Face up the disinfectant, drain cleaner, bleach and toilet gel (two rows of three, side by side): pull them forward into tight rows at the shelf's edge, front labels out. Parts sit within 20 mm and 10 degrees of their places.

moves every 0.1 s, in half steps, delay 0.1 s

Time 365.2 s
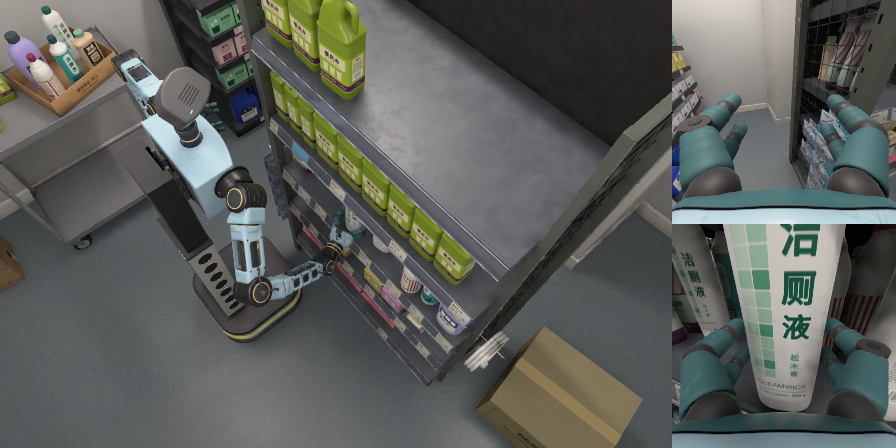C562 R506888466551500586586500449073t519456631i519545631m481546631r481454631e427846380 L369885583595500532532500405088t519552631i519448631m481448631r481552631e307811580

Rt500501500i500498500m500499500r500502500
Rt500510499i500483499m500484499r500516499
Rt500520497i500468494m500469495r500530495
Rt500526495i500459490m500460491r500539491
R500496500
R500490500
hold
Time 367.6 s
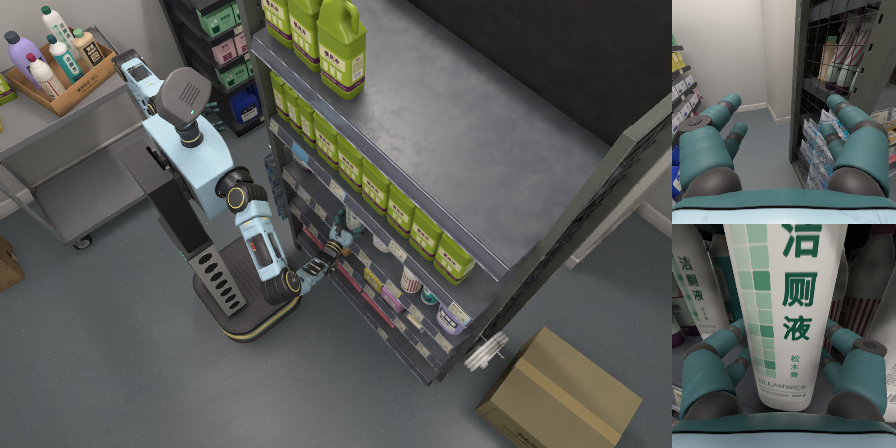C562 R507887466554500584584500446066t519460631i519541631m481542631r481459631e450830376 L369885583595500532532500405088t518552631i519448631m481448631r481552631e307811580

R501496522500538500500
R503496526500542500500
R502494528500546500500
R502494530500546500500
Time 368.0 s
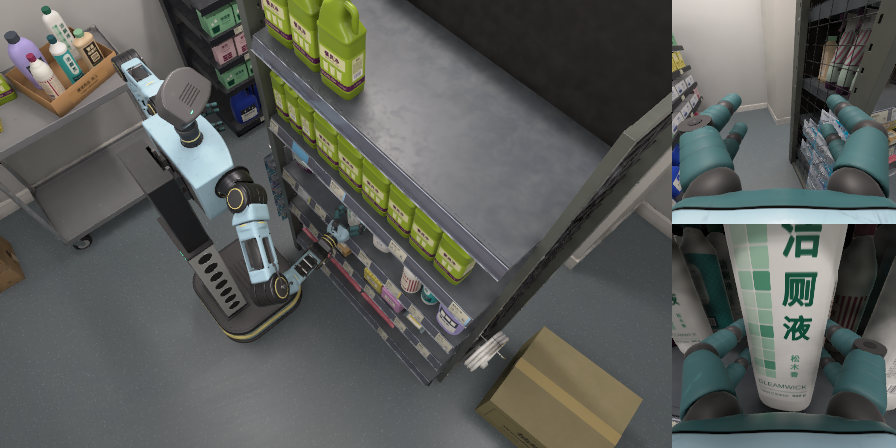C562 R508887469569500572572500431066t519460631i519541631m481542631r481459631e439840377 L369885583595500533533500405088t518552631i519448631m481448631r481552631e307811580

R503494532500548500500
R503496532500548500500
R505496534500548500500
R505496534500548500500
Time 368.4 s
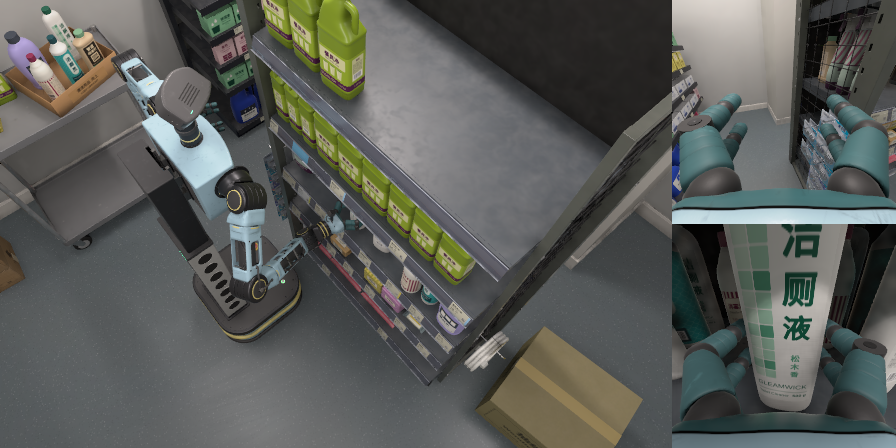C562 R509886473586500552552500414066t519460631i519541631m481542631r481459631e420856389 L369885583595500533533500405088t518552631i519448631m481448631r481552631e307811580

R505496534500548502500
R505498532500546502500
R506498531500544502500
R506498527500542500500
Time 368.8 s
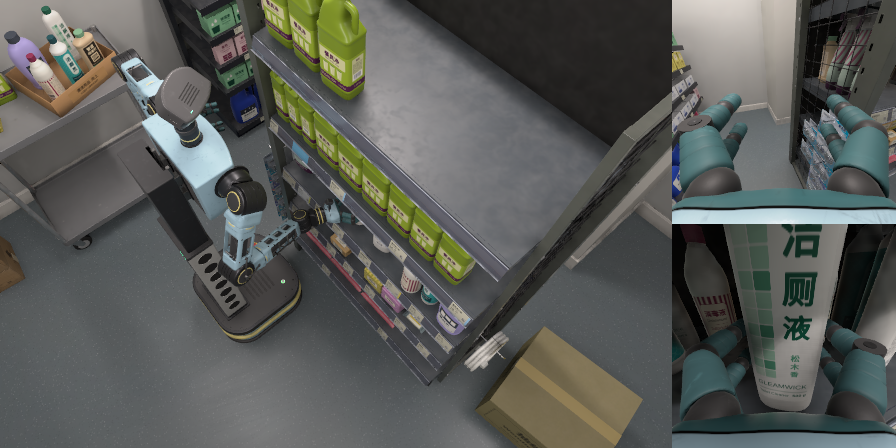C562 R510886478596500527527500404066t519460631i519541631m481542631r481459631e407867409 L369885584595500533533500405088t518552631i519448631m481448631r481552631e307811580

R503496526502536500500
R502496520502530500500
R503498516500524502500
R502500510500518502500
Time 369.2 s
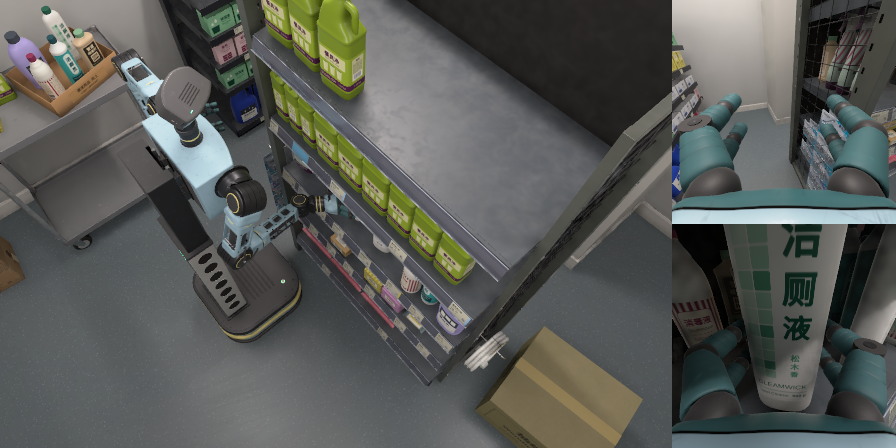C562 R511886482600500506506500400066t519460631i519541631m481542631r481459631e404871424 L369885584595500533533500405088t519552631i519448631m481448631r481552631e307811580

R501504506
R500510502t500518498i500471495m500472495r500527495
Rt500505500i500492500m500492500r500508500
Rt500499500i500501500m500501500r500499500
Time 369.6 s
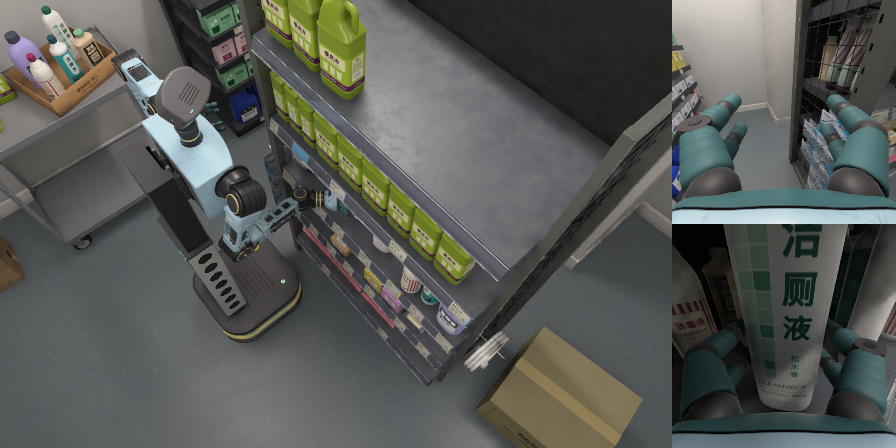C562 R512887483600500498498500400066t519460631i519541631m481542631r481459631e405872430 L369885584595500532532500405088t519552631i519448631m481448631r481552631e307811580

R499500496t500497500i500503500m500503500r500497500
Rt500494500i500505500m500505500r500495500
Rt500488500i500511500m500511500r500489500
Rt500490500i500509500m500509500
